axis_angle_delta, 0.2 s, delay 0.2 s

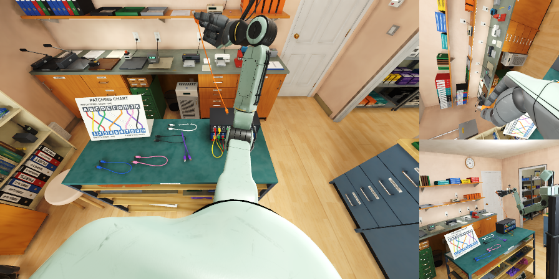R 663 410 1540, -18 95 26, 71 31 -64, 0, tips 22 43 149, 22 68 150, 8 54 76, -14 52 67. Base. Head 30 52. Camera 95 38 1676, 53 31 -79, 50 -87 0

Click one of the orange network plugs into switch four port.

position: 9.5 -2.0 -1.2; rotation: 0.30 0.95 -0.04 13.1; gripper: 0.0; thumb: 0.2 1.2 -0.4; index: 0.2 -1.3 -0.4; middle: 0.0 0.0 0.1; ring: 0.0 0.0 0.0
base: 0.0 0.0 0.0
head: -0.1 0.0
